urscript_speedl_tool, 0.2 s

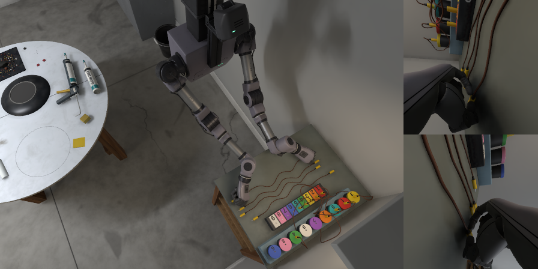R 164 1361 177, -61 71 -35, 40 -10 -91, 4, tips 16 32 107, 22 59 109, 5 43 74, -11 40 66, -27 37 59. L 608 1362 434, 60 71 36, -60 10 80, 4, tips 15 -33 107, 22 -60 109, 5 -43 74, -11 -40 65, -27 -37 59. Base. Camera 1367, -1 92 38, 100 1 0

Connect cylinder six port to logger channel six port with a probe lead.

speedl(in_tool([0.008, 0.003, 0.005, 0.00, 0.00, 0.00]), a=5) # right
rq_move(236) # right
set_thumb([0.000, 0.000, 0.000]) # right
set_index([0.003, 0.005, 0.000]) # right
set_middle([0.000, 0.000, 0.000]) # right
set_ring([0.000, 0.000, 0.000]) # right
set_little([0.000, 0.000, 0.000]) # right
speedl(in_tool([0.002, -0.006, 0.001, 0.03, -0.02, -0.03]), a=5) # left
rq_move(234) # left
set_thumb([0.005, 0.005, 0.005]) # left
set_index([0.000, 0.003, 0.001]) # left
set_middle([0.000, 0.000, 0.000]) # left
set_ring([0.000, 0.000, 0.000]) # left
set_little([0.000, 0.000, 0.000]) # left
set_base([0.000, 0.000, 0.00])
